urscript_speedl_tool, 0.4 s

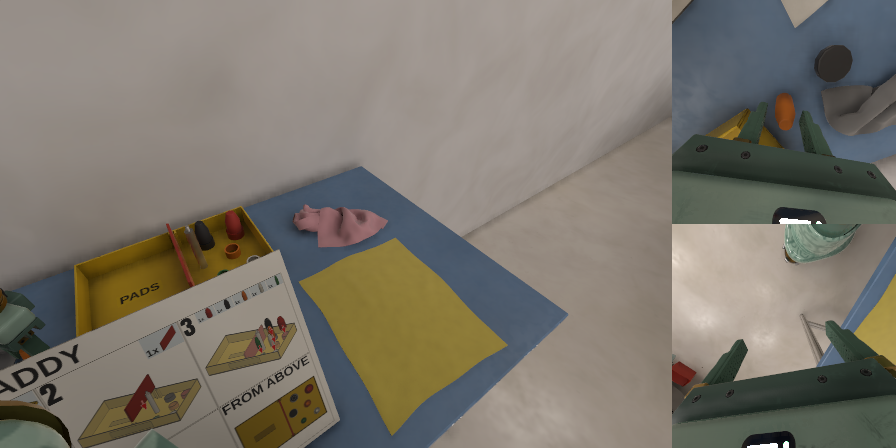R 379 330 10, 0 100 0, -90 0 43, 110. L -511 503 242, -2 100 -1, -98 -2 21, 46. Base. Head 26 41. Camera 560, 0 66 75, 100 0 0

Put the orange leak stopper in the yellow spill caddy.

speedl(in_tool([0.000, 0.000, 0.000, 0.00, 0.00, 0.00]), a=5) # right
rq_move(0) # right
speedl(in_tool([0.001, -0.001, 0.033, 0.00, 0.00, 0.00]), a=5) # left
rq_move(149) # left
set_base([0.000, 0.000, 0.000])
set_head([0.00, 0.00])
